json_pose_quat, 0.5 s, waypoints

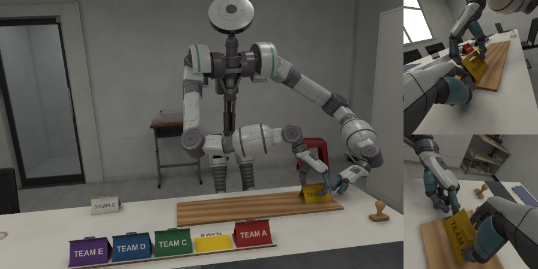R 553 199 65, -9 -6 -99, 81 58 -10, 56, tips 20 21 153, 30 97 155, 6 97 154. L 523 329 -3, -14 -41 -90, -58 77 -26, 0, tips 44 -96 117, 39 -134 151, 7 -50 80. Base. Camera 1549 -427 564, -97 15 -21, 16 99 -6
{"right": {"position": [0.553, 0.199, 0.065], "rotation": [0.025, -0.456, -0.888, 0.045], "gripper": 0.056, "thumb": [0.020, 0.021, 0.153], "index": [0.030, 0.097, 0.155], "middle": [0.006, 0.097, 0.154]}, "left": {"position": [0.523, 0.329, -0.003], "rotation": [0.127, 0.284, -0.933, 0.179], "gripper": 0.000, "thumb": [0.044, -0.096, 0.117], "index": [0.039, -0.134, 0.151], "middle": [0.007, -0.050, 0.080]}, "base": [0.000, 0.000, 0.000]}

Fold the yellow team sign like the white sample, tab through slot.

{"right": {"position": [0.551, 0.188, 0.078], "rotation": [0.034, -0.622, -0.781, 0.044], "gripper": 0.041, "thumb": [0.021, 0.029, 0.153], "index": [0.030, 0.087, 0.154], "middle": [0.006, 0.089, 0.154]}, "left": {"position": [0.523, 0.333, 0.001], "rotation": [0.129, 0.285, -0.934, 0.170], "index": [0.039, -0.132, 0.152]}}
